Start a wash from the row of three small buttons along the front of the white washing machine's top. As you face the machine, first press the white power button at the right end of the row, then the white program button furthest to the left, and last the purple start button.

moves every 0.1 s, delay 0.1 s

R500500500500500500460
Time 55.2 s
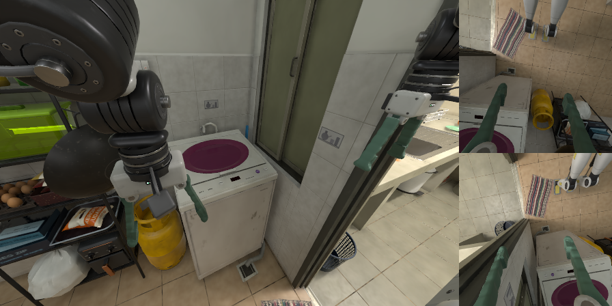C532 R593556333500600500407500463124e631472269 L466576300500600500407500462124e404487265

R497504506501500501460
R494511515503500501460
R489520527505500502500
R485527536507499503460
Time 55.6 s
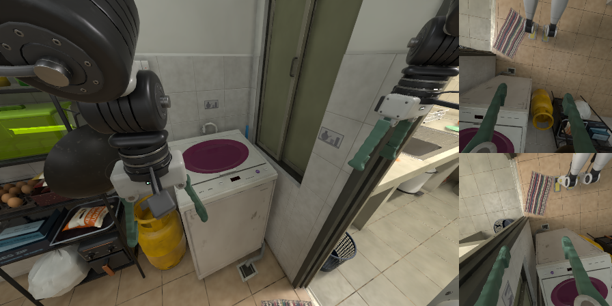C532 R591559337499600503407500463109e631473272 L466576300500600500407500462124e404487265

R483531541508499504460
R483531542509500504460
R483530542510500504460
R483530542510499504460
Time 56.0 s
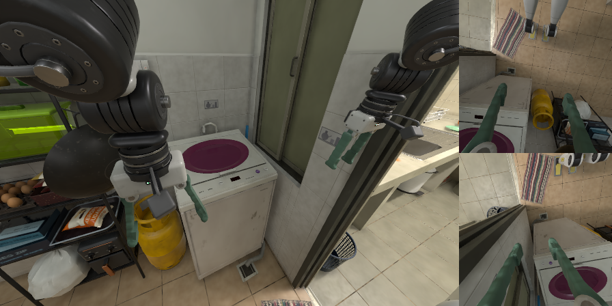C532 R584572355494599514407500462052e632480284 L466576300500600500407500462124e404487265

R483530542509499504460
R483530542509499504469
R482531542510499504500
R483531542510500504500
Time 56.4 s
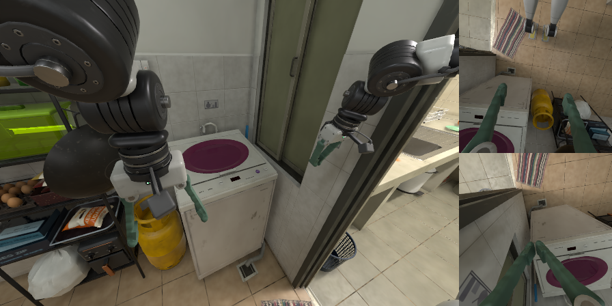C532 R577586373489596525408500461000e630487296 L466576300500600500407500462124e404487265

R483530542509500504500
R483529542509499504500
R483530543510499504500
R483530543510499504500
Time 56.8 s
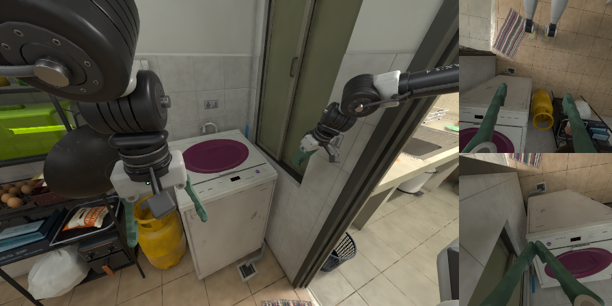C532 R569599391484592537408500460000e626495309 L466576300500600500407500462124e404487265

R483530542510499504500
R483529542510499504500
R483529542509500505500
R483530542509500505500
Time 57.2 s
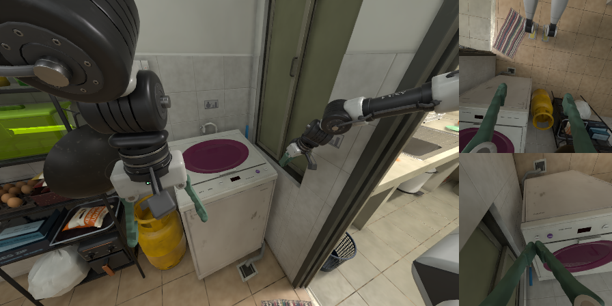C532 R561612409478585548409500459000e619504320 L466576300500600500407500462124e404487265

R484528539509499504500
R486524534508499503500e480523519
R488519527507499502500
R491513520505500502500
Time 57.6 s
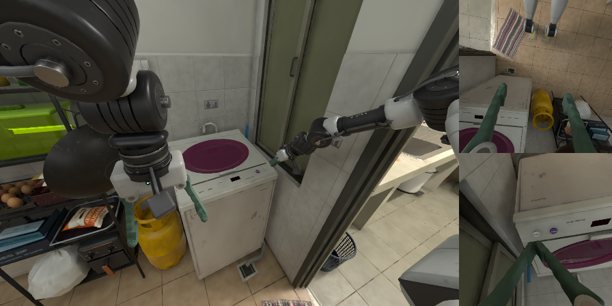C532 R555624425474578556409500458000e610516330 L466576300500600500407500462124e404487265

R495507512503500502500
R498502505
R500501501501500500500
hold
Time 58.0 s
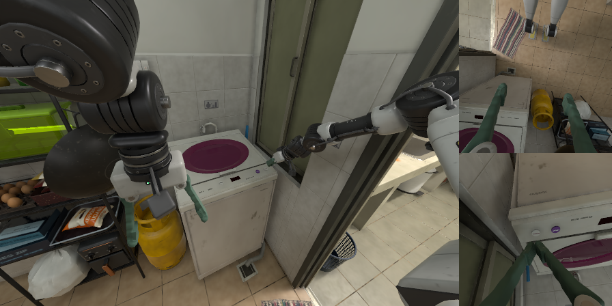C532 R553627430472576559409500458000e606520333 L466576300500600500407500462124e404487265

hold
R497506504
R493515510
R491521511501499500500
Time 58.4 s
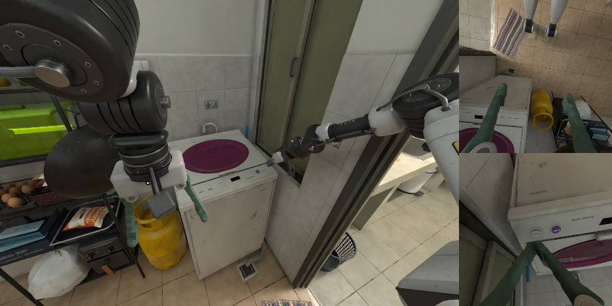C532 R552629431473576559409500458000e606521334 L466576300500600500407500462124e404487265

R494520509
R497517506
R499513503
R500508501
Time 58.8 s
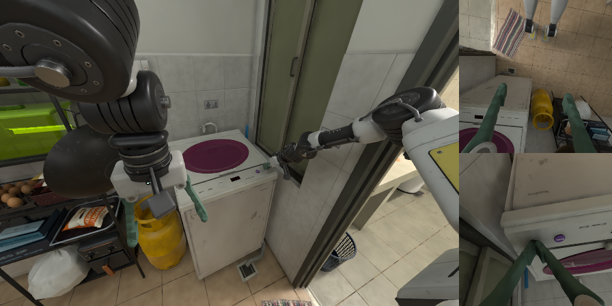C532 R550637434472575560410500457000e600528337 L466576300500600500407500462124e404487265

hold
hold
R500503500
R501496499
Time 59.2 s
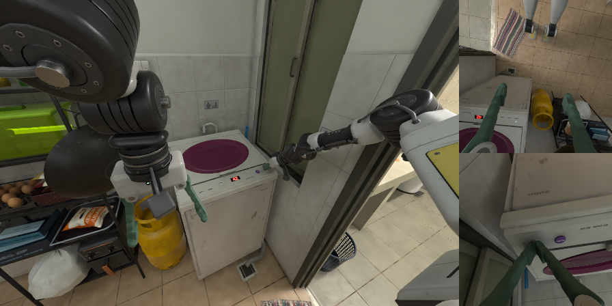C532 R550637435472575560410500457000e600530338 L466576300500600500407500462124e404487265

R499487496
R487481490500497499500
R472480483500493498500
R460484478500490498500e499490498
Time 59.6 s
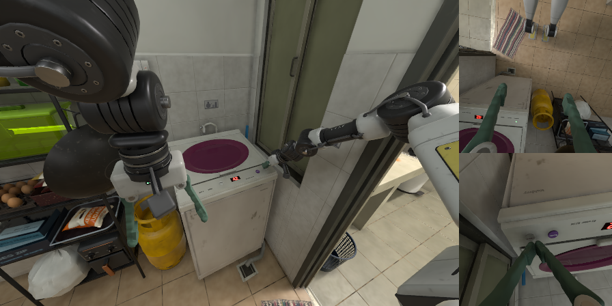C532 R546632431471575559411501454000e601525336 L466576300500600500407500462124e403487265

R453489476501489498500e498497500
R451493476501489498500e492500503
R449495476500489498500e489502504
R449499475500489498500e488507505
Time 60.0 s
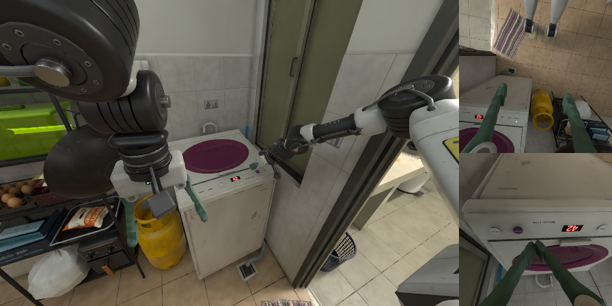C532 R525627421464575555420505441000e599522336 L466576300500600500407500462124e404487265

R449499476501489499500e487510506
R449501476501489499500e481508507
R450503477501489498500e478508507
R453506479501489498500e478511507
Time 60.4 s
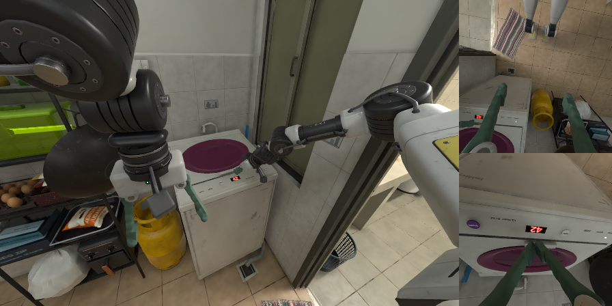C532 R503627410457576549431507428000e592525339 L466576300500600500407500462124e404487265

R457508482500490499500e477510506
R466511486500492499500e481514505
R477513492501494499500e489520504
R489517498e495523503
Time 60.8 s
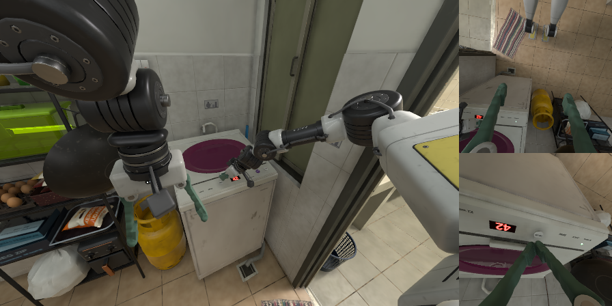C532 R486631403453577544441510420000e583531342 L466576300500600500407500462124e404487265

R496517501e498521502
R499513503e499516501
R500511502e501512500
R500507501e501508500
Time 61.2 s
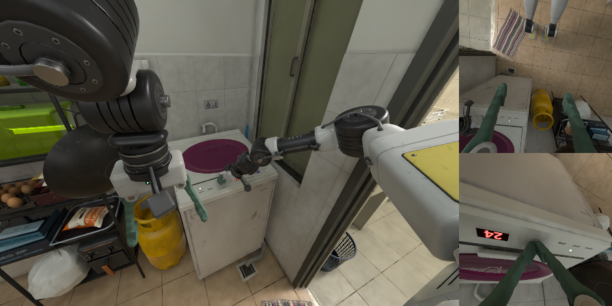C532 R484637403452577543442510419000e581539343 L466576300500600500407500462124e404487265

hold
hold
hold
R501496499
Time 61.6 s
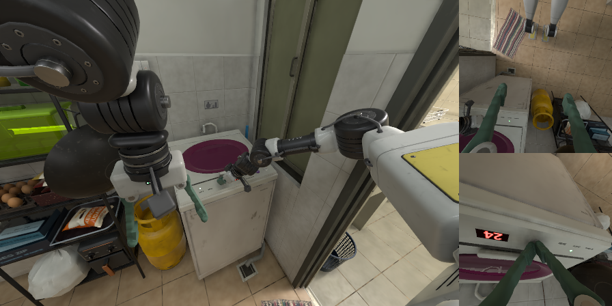C532 R484637404452576544442510419000e581541343 L466576300500600500407500462124e404487265

R504487499499501500500
R516481503499504501500
R530479510499508502500
R541483515499511502500
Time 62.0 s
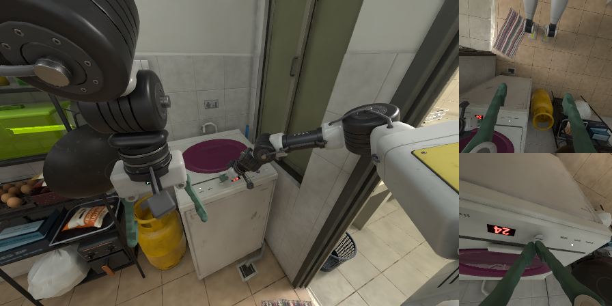C532 R489632404453576545439509421000e585537342 L466576300500600500407500462124e404487265

R547488520499513502500
R550494522499513502500
R550496523499513502500
R550499523499513502500
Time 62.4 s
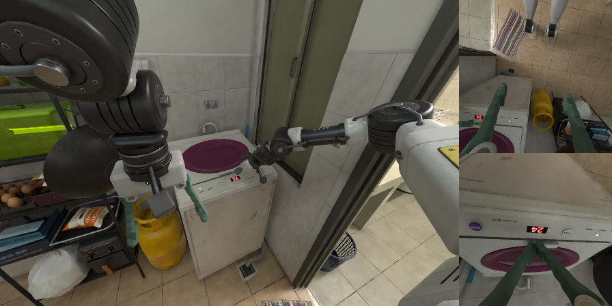C532 R509627413460576552425506434000e598534339 L466576300500600500407500462124e404487265

R549501523499513502500e522506492
R546505523499513502500
R541509521499512502500
R530512517499509501500
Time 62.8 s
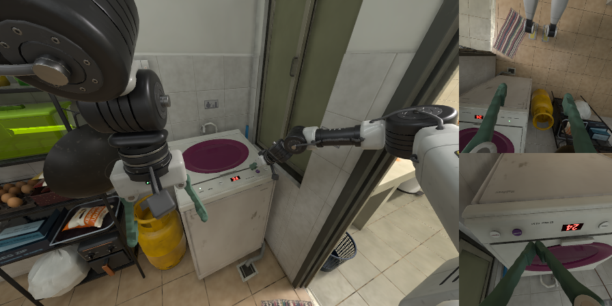C532 R530628423468575558413502450000e607536335 L466576300500600500407500462124e404487265

R520514513500507501500e496501502
R509516508
R501515504
R499515502
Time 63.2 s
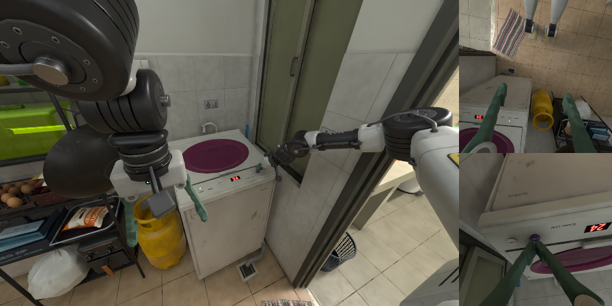C532 R537634428472575560410500457000e607538335 L466576300500600500407500462124e404487265

R499512502
R499506501
hold
hold
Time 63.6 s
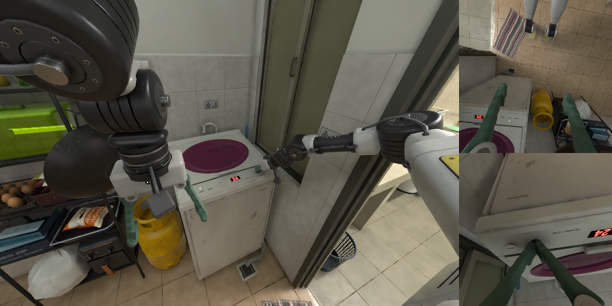C531 R537637429472575560410500457000e605540337 L466576300500600500407500462124e404487266

R500496499
R501485497499500500540
R502473492499500500540
R503464486500500500540
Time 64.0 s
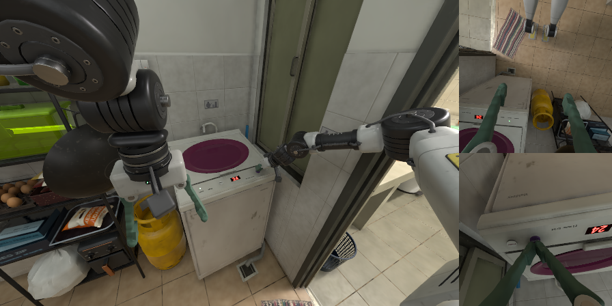C532 R538633427472575559410500457000e607538335 L466576300500600500407500462124e404487265

R504461477500500500540
R505462469500500500540
R505466464500500500540
R505470462500500500540
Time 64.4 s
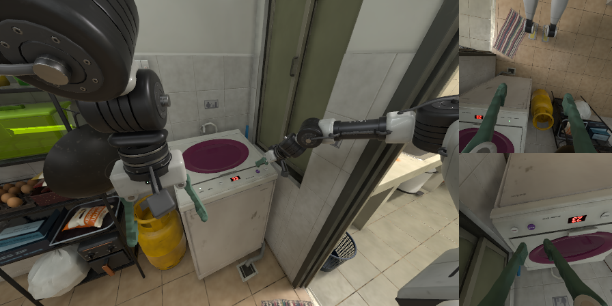C532 R540616416472575560409500458042e616529330 L466576300500600500407500462124e404487265

R504476463499500500540
R504482467499500500540
R503487475499500500540
R502492483499500499534
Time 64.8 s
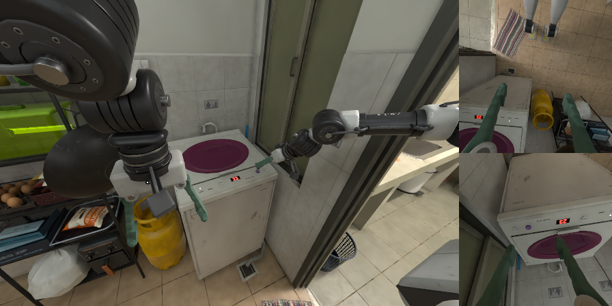C532 R541606401472575560409500458097e626525323 L466576300500600500407500462124e404487265

R501496492
R500499497500500500500
hold
hold
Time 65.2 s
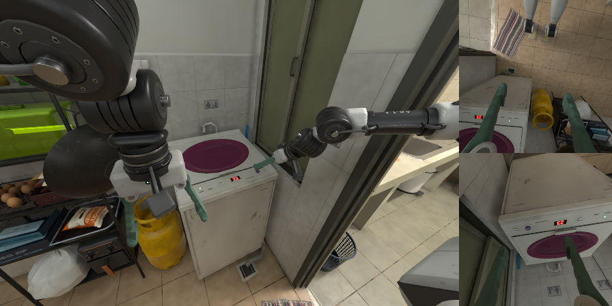C532 R542605398472575560409500458124e628523321 L466576300500600500407500462124e404487265

hold
hold
hold
hold
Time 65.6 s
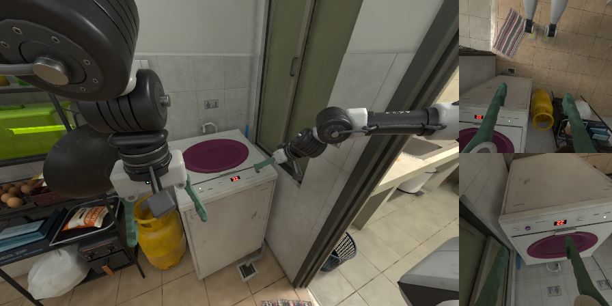C532 R542605398472575560409500458124e628523321 L466576300500600500407500462124e404487265

hold
hold
hold
hold
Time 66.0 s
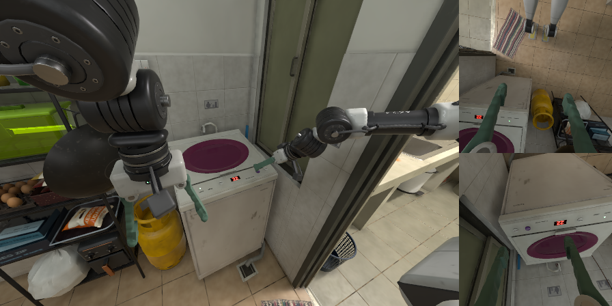C532 R542605398472575560409500458124e628523321 L466576300500600500407500462124e404487265

hold
hold
hold
hold
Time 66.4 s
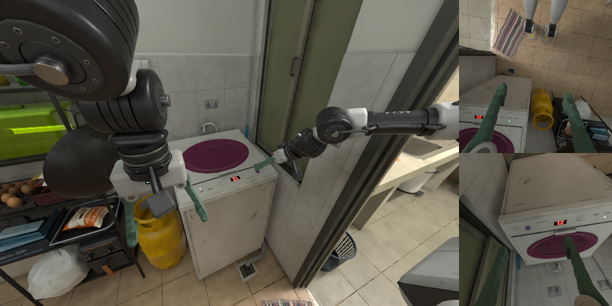C532 R542605398472575560409500458124e628523321 L466576300500600500407500462124e404487265

done
